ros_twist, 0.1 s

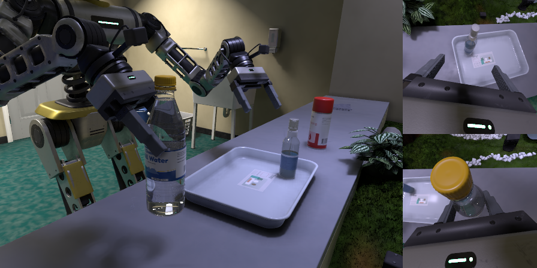R 608 -287 184, 69 20 -70, 27 -96 0, 59. L 578 147 174, 64 -24 -73, -34 -94 0, 110. Camera 890 -602 321, -54 79 -28, 82 58 3

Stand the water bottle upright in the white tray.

right_twist: {linear: {x: 0.036, y: 0.240, z: 0.019}, angular: {x: -0.02, y: 0.03, z: 0.19}}
right_gripper: {position: 0.049}
left_twist: {linear: {x: 0.000, y: 0.001, z: 0.000}, angular: {x: 0.00, y: 0.00, z: 0.00}}
left_gripper: {position: 0.110}
